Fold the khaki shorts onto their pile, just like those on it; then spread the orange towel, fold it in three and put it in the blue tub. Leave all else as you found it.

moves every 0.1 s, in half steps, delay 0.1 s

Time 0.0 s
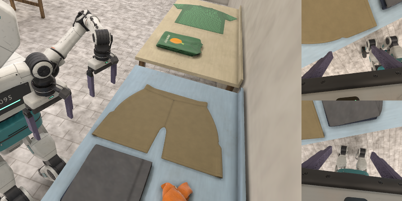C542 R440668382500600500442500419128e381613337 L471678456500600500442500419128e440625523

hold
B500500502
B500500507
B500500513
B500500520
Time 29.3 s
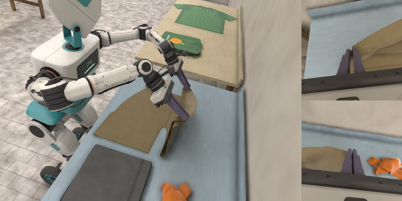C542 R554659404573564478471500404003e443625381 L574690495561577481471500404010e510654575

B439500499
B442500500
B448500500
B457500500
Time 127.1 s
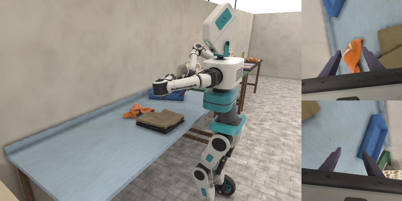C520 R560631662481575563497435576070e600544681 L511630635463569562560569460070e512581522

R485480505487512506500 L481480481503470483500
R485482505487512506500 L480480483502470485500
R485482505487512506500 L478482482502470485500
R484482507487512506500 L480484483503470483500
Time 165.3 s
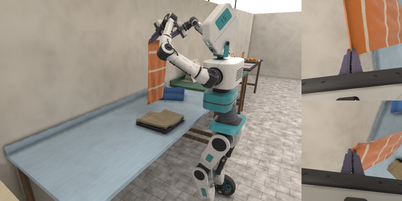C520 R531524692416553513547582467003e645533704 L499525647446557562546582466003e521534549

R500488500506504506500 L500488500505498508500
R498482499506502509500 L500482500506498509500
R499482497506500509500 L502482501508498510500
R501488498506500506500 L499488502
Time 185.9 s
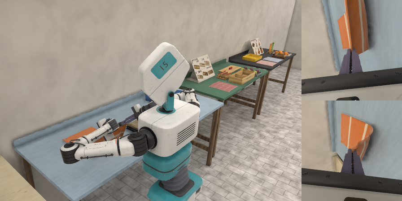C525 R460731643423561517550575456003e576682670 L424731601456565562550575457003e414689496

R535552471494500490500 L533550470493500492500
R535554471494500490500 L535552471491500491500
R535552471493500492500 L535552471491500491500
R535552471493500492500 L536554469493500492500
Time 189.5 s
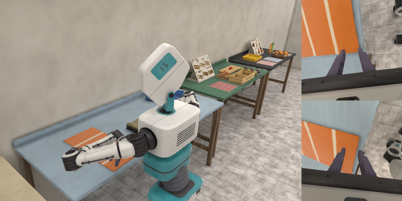C525 R488761620460592495573528438042e574686670 L451761577488595530572529437042e415695495

R510498498505504478500e446480504 L507496495487498494500
R510500498505504478500e447484503 L504498496487498494500
R509498500506506479500 L504498496486498493500
R507498499506506479500 L506498496487498494500
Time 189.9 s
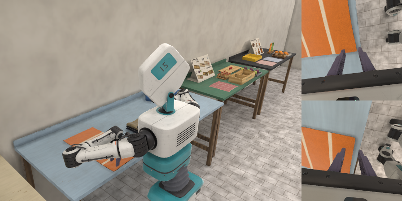C525 R490761620474597500574520436042e562683670 L452761576492597521574520436042e414694500

R504500500505504482500 L505498498491500496500
R504500500503502486500 L503500499493500496500
hold
hold
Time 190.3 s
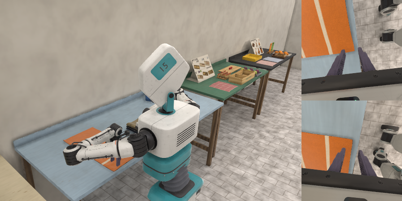C525 R491761620484599502575514435042e555682670 L453760576495599516575514435042e414693503

hold
R498506504500500500494 L499506502498500499494
R496514509498498499500 L500512504498498499500
R492520512 L501520507499498497500e502504505
R492522512499498497500 L500524509499498497500e502504505
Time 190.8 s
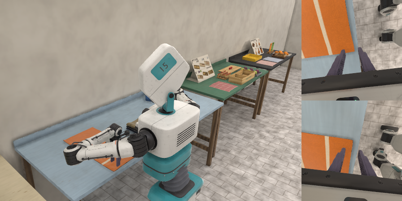C525 R490762621484599502575513436042e555683670 L453762576496599515575513436039e415694504

R493526510499496497500 L498526508498496499500
R493526510 L499526506498496499500
R495526506498498499500 L499526506499498497500
R496528503498498499500 L498526504
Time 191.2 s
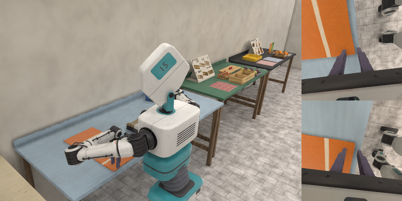C525 R489768623486599501577511437036e555685669 L453768578497599513577511437036e415697505

R499528502 L497528501
R499526502 L500528500
R498522499 L500522500
R500516500 L500516500
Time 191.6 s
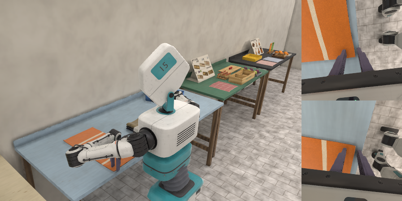C525 R488774623486599500577510438036e554688669 L452774578497599513577510437036e416699505

R500510500
L500504500
hold
hold
R499504502500500500493 L499504502500498500493
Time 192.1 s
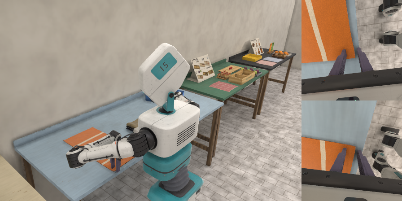C525 R488775623487599500577510438036e554688669 L452775578497599513577511437036e416700505

R497504505 L496504503
R495504506 L495504506
R491504509 L488502510502500501493
R489504508500500500493 L485502512502500501500
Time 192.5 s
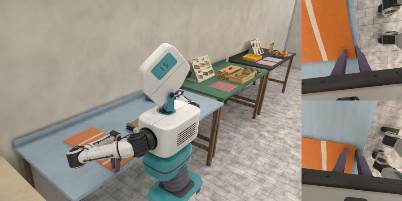C525 R487775624487599500578510438022e554688669 L452775579498599513577510437023e416700506

R488502510 L489504508500500500493
R492502507500500500493 L488504510
R493504505 L493502505500500500493
R496502503500500500494
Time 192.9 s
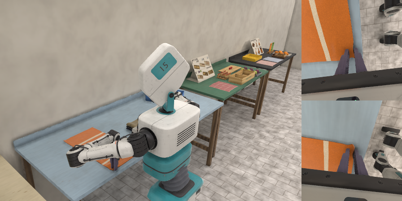C525 R486775625487599500578510438015e553688668 L450775580498599513577510437010e416699506

L497504501500500500496
R502504501500500500497
L500506500500500500497
R502504501500500500497
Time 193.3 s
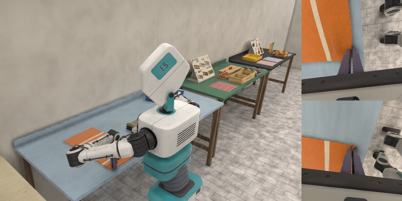C525 R485775626486599500578511438003e553688668 L450775581497599513577511438005e416699506

hold
hold
R502494501500500500500 L500498500502500501500
R503482499503500504500 L501486498503500504504
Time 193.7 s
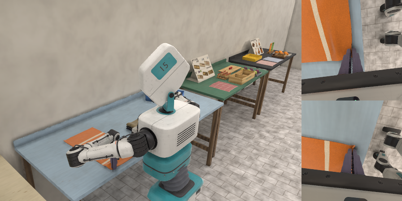C525 R486775626486599500578511438003e553688669 L450774581497599514577512438004e416699506

R503468499505502507504 L501472498504500506504
R502458501507502508500 L503462499505500507504
R500454500507500508500 L500454500507500508500
R500456500506500505500 L500454500505500507500
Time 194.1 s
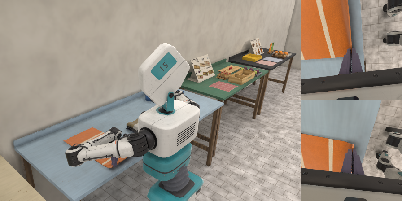C525 R486766625480598505576519438003e556685669 L450767580492598518576518438003e415696505

R500456500 L500454500
R501456498498500499500 L501456498
R501456498e502472501 L501456498498500499500
R503456499499500497500e501470503 L501456498497500496500
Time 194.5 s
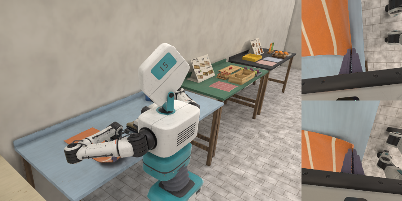C525 R486757625479598505576519438003e557680670 L450756580490598519576520438003e414691506

R502456501497500496500 L503456499497500496500e495474506
R500456500497500496500 L501458498497500496500
R500454500496500494500 L500454500496500496500
R501458498495500493500 L500456500493500492500
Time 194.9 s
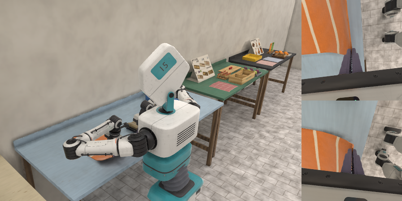C525 R486747625482598503577516438003e557674670 L450747580493598517577516438003e413686506

R497456501493500492500 L499458502493500492500
R496458503493500492500 L499458502493500492500
R499466502495500493500 L497466501494500495500
R499476502496500494500 L497476501496500496500
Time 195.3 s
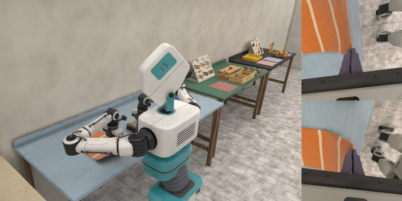C525 R486737625488599498577508437003e556671670 L450737580500599512578508437003e413682508

R500488500 L500488500
R500496500
hold
hold
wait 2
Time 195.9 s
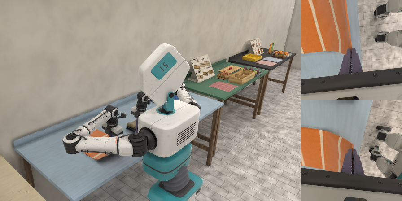C525 R486736626489599498577507437003e555670670 L450736580500599511578507437003e413681509

R500502500 L497500501
L497502501
hold
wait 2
R505494498 L504494496
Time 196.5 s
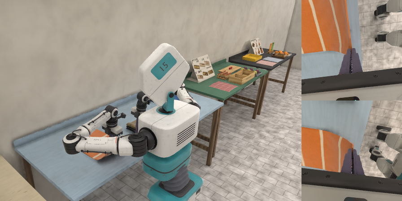C525 R486736626489599498577507437003e555670670 L450736581500599511578507437003e413681509

R510488494502500501500 L509486491502500501500
R515480488503500504500 L515478488503500504500
R519474485503500504500 L519474485
R521472484504500502500 L520472483501500503500
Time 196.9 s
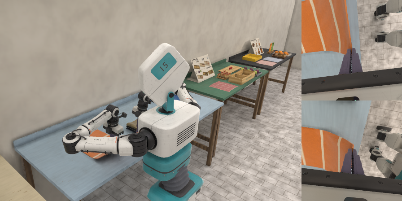C525 R488733624487599499577509437003e557668670 L452733579499599513578509438003e413679508

R520472483504500502500 L520472483503500504500
R520472483503500504500 L520472483503500504500
R521472484 L520474483501500503500
R518478487502500501500 L518478487501500503500
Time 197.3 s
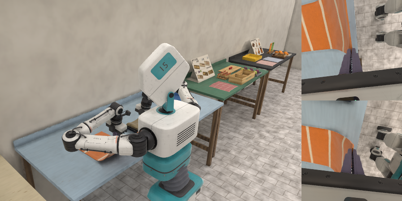C525 R493726620485599501577513437003e559665670 L457726574496599515577513438003e413676508

R512486490 L512484490
R505492494 L505492494
hold
hold
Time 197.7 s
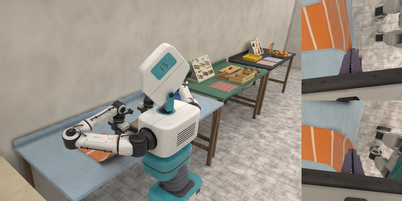C525 R495724618485599502577513438003e559663669 L459724573495599515577513438003e413674509

R499500502499500502500
hold
hold
hold
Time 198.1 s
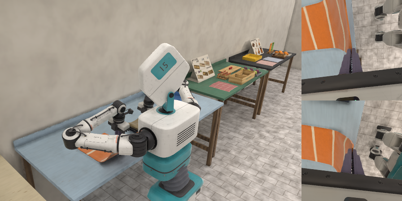C525 R495724618484599502577514438003e559664669 L459724573495599515577513438003e413674509

hold
R501500498
R501498498
hold
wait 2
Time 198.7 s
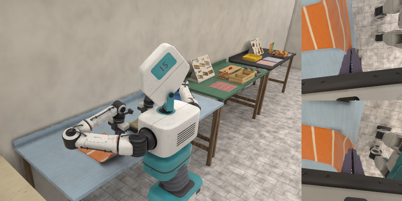C525 R495724618484599502577514438003e559663669 L459724573495599515577513438003e413674509

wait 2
R493506505e500498500 L493506505
R485514512499500497500e496500500 L485514512498500499500
R476520521497500496500 L476522521497500496500
R470526528496500496500 L469526527497500496500
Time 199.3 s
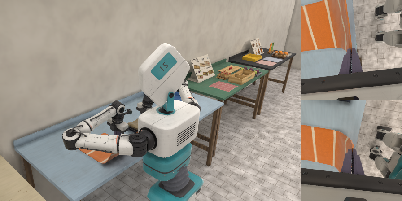C525 R492726621486599501577512438003e558664669 L456727576497599514577511438003e413676509

R467528530496500496500 L466528528497500496500
R467528530497500496500 L466528528496500496500e499512502
R465526529497500496500 L466526528496500496500e500508504
R465526529496500494500 L465524529496500494500
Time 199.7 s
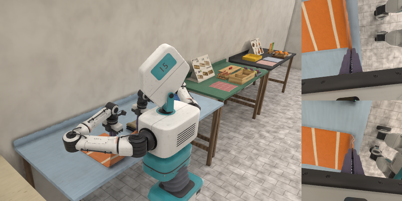C525 R483733628490599497578506437003e555668669 L447733583501599510578505437003e413679510

R467524530495500493500 L465524529496500494500
R468526529495500493500 L465526529494500495500
R465524529496500496500 L465524529494500495500
R465524529496500496500 L465524529496500494500
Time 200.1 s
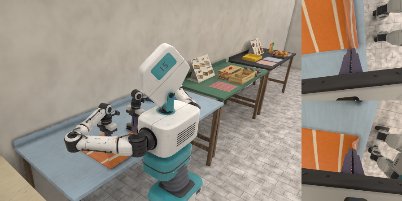C525 R476739634495600492578499437003e549671668 L440739589507600505578498437003e414682514

R466526528495500493500 L466526528496500494500
R467528526495500493500 L467528526494498495500
R466530528496500494500 L467530526494498495500
R469532527496500494500 L467532526496500494500
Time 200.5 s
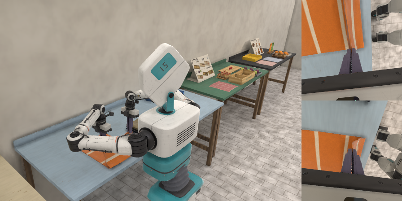C525 R469744640501599488578492438003e541675666 L433744594512599501578492438003e415685520

R470534525496500496500 L470534525496500494500
R470534523494500495500 L470536523496500496500
R473536522495500493500 L473538522494500495500
R477540520496500494500 L475540519494500495500
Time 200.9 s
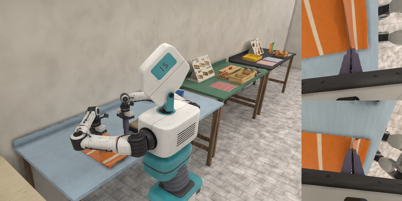C525 R462753645507598483577484438003e533679663 L426753600518598497577484438003e418688527

R478544518496502494500 L478542518495500493500
R480546517495502493500 L480544517496500494500
R481546515495500493500 L481546515494500495500
R485546512495500493500 L485546512494500495500
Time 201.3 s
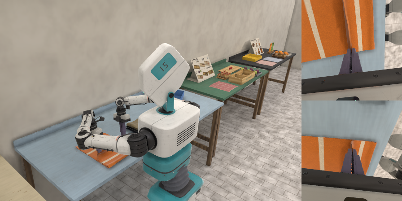C525 R458762648512597479576478439003e525685657 L422762603523597493576478439003e422692535

R488538510496500494500 L489538508496500496500
R495528506 L493528505497500496500
R498514504 L496514503
R499504502500500500500
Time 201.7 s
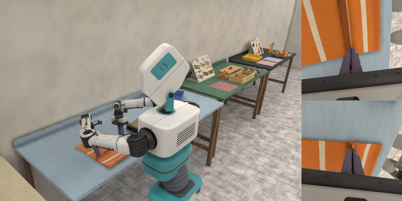C525 R457768650514596477575475439003e520689653 L421768605526596490575473439003e426695540

L500500500
hold
R500500500
R499500502 L497500501
R495504506499500497500 L493504505498500499500
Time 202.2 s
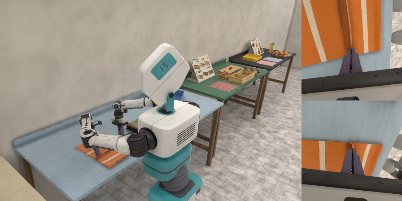C525 R456768650514596477575474439003e519689653 L420768605526596490575474439003e426695540

R490508511497500496500 L488506510497500496500
R489512513497500496500 L487510513497500496500
R490510511497500496500 L487510512
R493506505 L493506505497500501500
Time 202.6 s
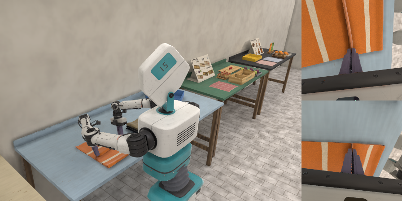C525 R454770652517595475574471440003e513691646 L418770607528595489574471440003e431694548

hold
hold
hold
hold
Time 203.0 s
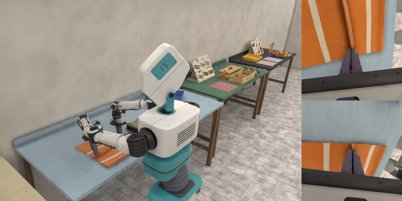C525 R454770652517595475574471440003e512691645 L417770607528595488574471440003e432694549

R497498505502500501533 L496498503502500501533
R494494508503500504500 L492496507504500502500
R491494509503500504500 L488494510503500504500
R489494508503500504500 L490494511503500504500
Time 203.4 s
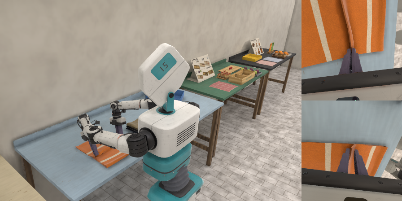C525 R452770654515596476575473439036e512690645 L416769609526596490575473440028e432693550

R487490507504500504500 L490490511504500504500
R488482510505500507500 L488482510505500507500
R484466514510500512500 L484466514510500512500e472478470
R477452520512500515500 L479452521512500515500
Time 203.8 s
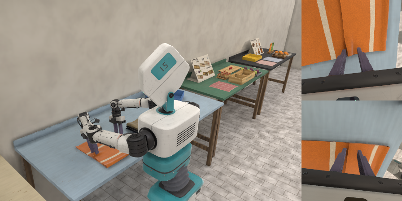C525 R450765656510598481576480438036e514687649 L413765611521598495576480438036e429691547

R470450525512500515500 L470450525512500515500
R466456528511500514500 L466456528511500514500
R477474520 L477474520507500508500
R492492507503500504500 L494492508
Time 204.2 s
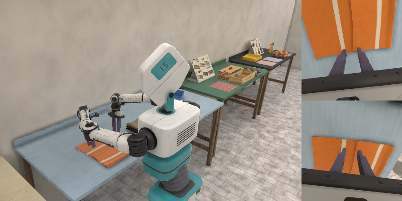C525 R444756661500599489577493437036e516682651 L407756616511599502578493437036e427686545

hold
R502500501500500500500
R500500500
hold
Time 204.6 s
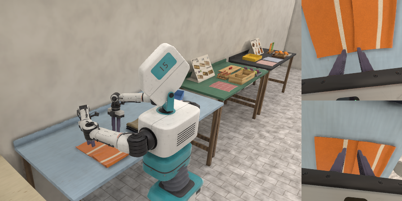C525 R443756662500599489578493437036e516682651 L407756616511599502578493437036e427686545

hold
B501500500
B509500500
B523500500
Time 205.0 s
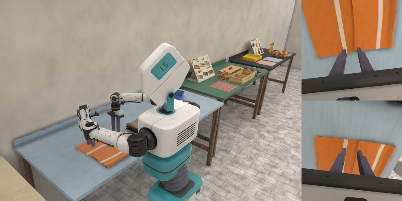C525 R443756662500599489578493437036e515682652 L406756617511599502578493437036e426686546

B539500500
B550500500
B554500500
B551500500
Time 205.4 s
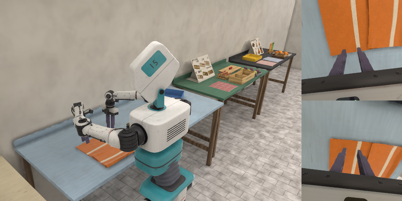C525 R425756677500599489577493437036e500682665 L388757632511599502578493437036e411686559

B543500500
B530500501
B514500501
hold
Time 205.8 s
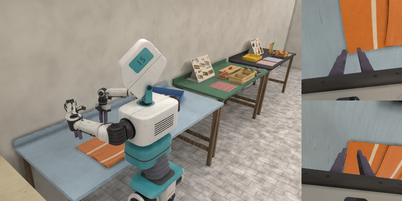C525 R416757684500599489578493437036e489682674 L379757639511599502578492438036e400686568

hold
hold
hold
hold
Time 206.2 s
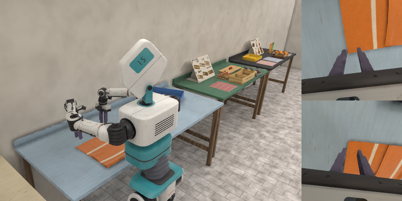C525 R417756684500599489578493437036e489682673 L380756639511599502578493437036e401686567

hold
R501508498 L501506498
R500516496497500501500 L499516497501500498500
R501526494496500500500 L500526496502500496500
R499532493496500500500 L503532495503500495500
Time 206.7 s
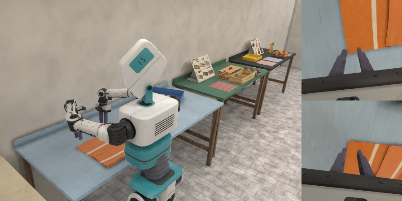C525 R417759683500599488578492437036e489683673 L380759638512599503578492437036e400688567

R500536491496500500500 L503536495
R499534493495500502500 L500536496500500496500
R500534496 L501534498500500496500
R499534497497500501500 L502534501502500496500
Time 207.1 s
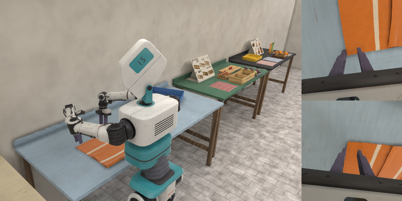C525 R417766682499599484578490438036e488688672 L380766637516599503577490437036e402692567

R500536500 L500534500
R500534500 L500534500
R500526500 L502528501
R500520500 L500520500
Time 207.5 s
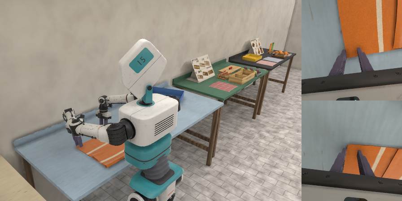C525 R417774681499599483578490438036e487692669 L381774637517598504577489437036e404695569

hold
L500508500
hold
hold
